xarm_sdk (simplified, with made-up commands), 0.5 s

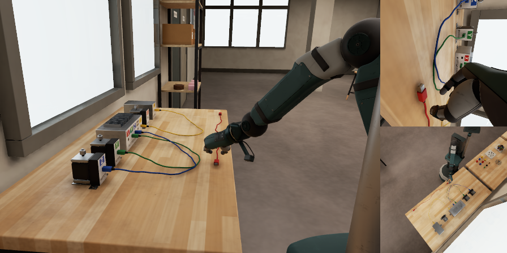R 566 270 48, 72 -20 -67, 26 97 -1, 16, tips 15 25 125, 15 68 126, 6 43 74. Base. Camera -397 480 439, 95 -11 -29, -11 -99 1
arm.set_servo_cartesian([566.4, 269.8, 48.4, -179.5, 48.0, 165.4])
arm.set_gripper_position(141)
arm.move_thumb(15.2, 25.0, 124.7)
arm.move_index(15.1, 68.4, 125.6)
arm.move_middle(6.4, 43.3, 74.5)
base.move(0.0, 0.0, 0.0)

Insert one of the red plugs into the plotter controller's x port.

arm.set_servo_cartesian([568.5, 269.1, 38.8, -179.4, 46.6, 164.9])
arm.set_gripper_position(124)
arm.move_thumb(15.2, 27.0, 124.7)
arm.move_index(15.1, 66.4, 125.6)
arm.move_middle(6.3, 43.6, 74.7)
